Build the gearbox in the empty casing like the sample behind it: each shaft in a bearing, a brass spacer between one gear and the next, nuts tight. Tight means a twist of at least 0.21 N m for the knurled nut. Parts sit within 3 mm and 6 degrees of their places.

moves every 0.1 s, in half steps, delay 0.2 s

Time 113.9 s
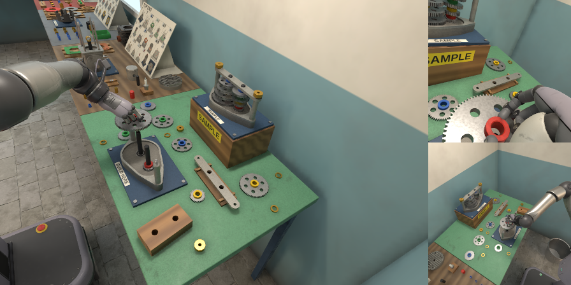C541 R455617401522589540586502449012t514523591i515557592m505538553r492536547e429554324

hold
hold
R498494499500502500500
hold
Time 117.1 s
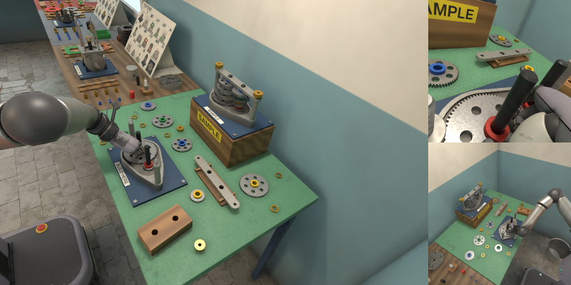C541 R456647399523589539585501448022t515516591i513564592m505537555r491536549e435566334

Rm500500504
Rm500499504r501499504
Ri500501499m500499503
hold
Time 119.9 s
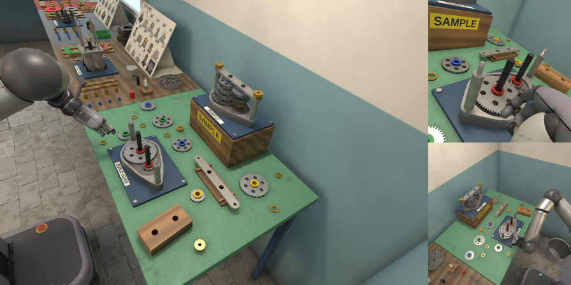C541 R423640411526589538581501442022t513515590i513564592m505536562r492534555e427559357

R446554521
R468530512
R485514505
hold
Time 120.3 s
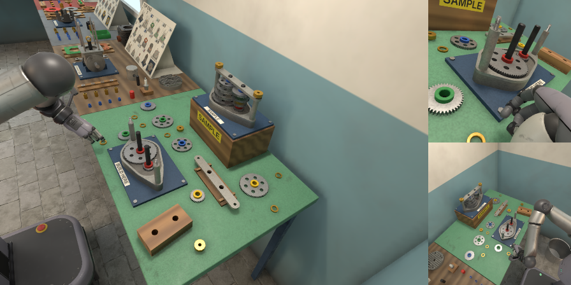C541 R414649415526589537581501441022t513515590i513564592m505536562r492534555e424566370

hold
hold
hold
R507510508
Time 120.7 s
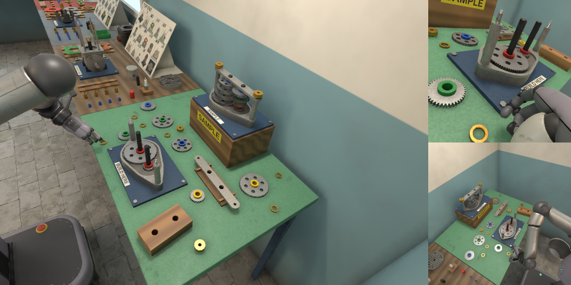C541 R414649415526589537581501441022t513515590i513564592m505536562r492534555e424567371

R515524516501502502500
R518536518
R515542514
R509536510
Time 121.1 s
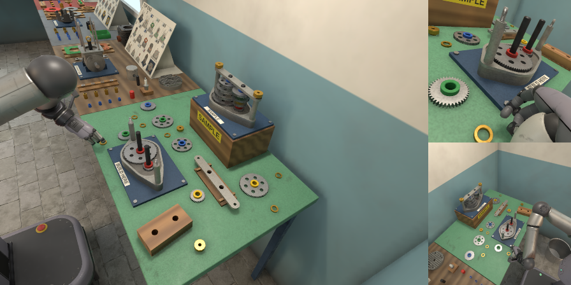C541 R416653417526589537580502440022t513515590i513564592m505536562r492534555e424569372

R504530505
hold
R498508501
Ri500501500
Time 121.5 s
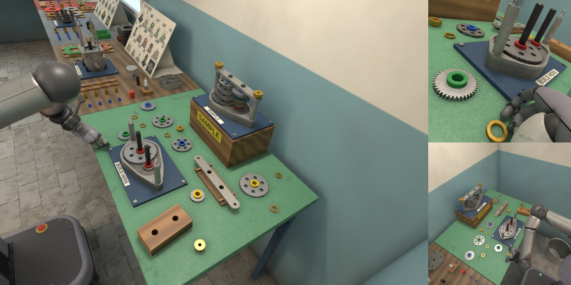C541 R417658418526589537580502440022t513515590i514564591m505536562r492534555e424572374

hold
hold
Rt501504500i500496501
hold
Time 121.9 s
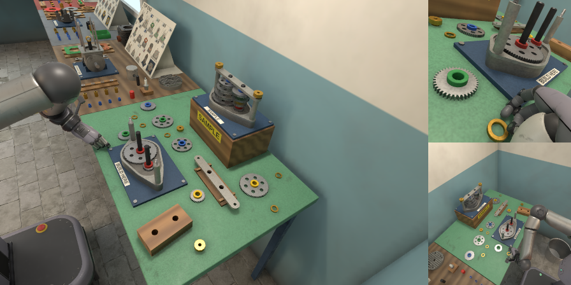C541 R417658418526589537580502440022t513515590i514564591m505536562r492534555e424572374

hold
Rt500503500i500496501
Ri500496501
Rt500502500i500496500
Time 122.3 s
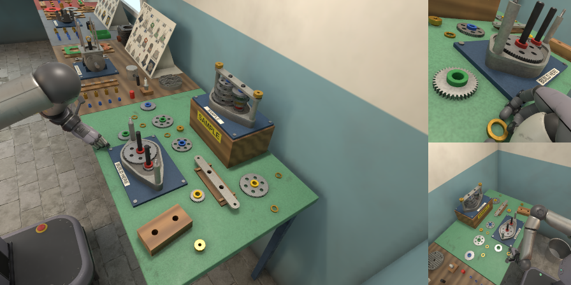C541 R417658418526589537580502440016t514519590i514560591m505536562r492534555e424572374

Rt500502500i500496500
Rt500503500i500496500
Rt500503500i500496501
Rt500499500i500500501
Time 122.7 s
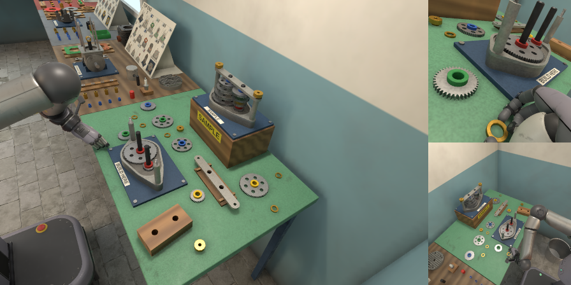C541 R417658418526589538580502440012t514521590i514556591m505536562r492534555e424573374

Rt500501499i500498499m500500499r500500499
Rt500503499i500497499m500500497r500500497
R500498500t500504499
R500490500t500504499i500496499m500500497
